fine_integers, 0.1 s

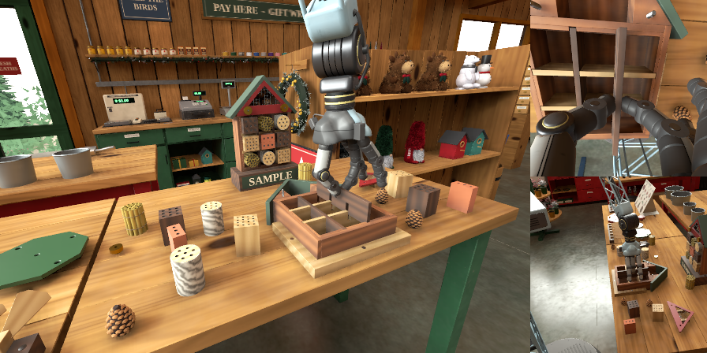R 560 -59 110, -3 -8 -100, -39 -91 9, 1, tips 0 -14 175, 30 95 177, 0 10 177, -30 95 176. Base. Camera 317 434 325, 66 -67 -33, -72 -69 -5
56031,-5898,10977,29922,-6174,-166,126,0,-1421,17486,3034,9454,17656,0,1036,17720,-3034,9484,17608,0,0,0

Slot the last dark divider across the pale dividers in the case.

56041,-5885,9665,29922,-6172,-165,0,0,626,16506,3034,9414,17673,0,-2076,16019,-3034,9486,17604,0,1,0
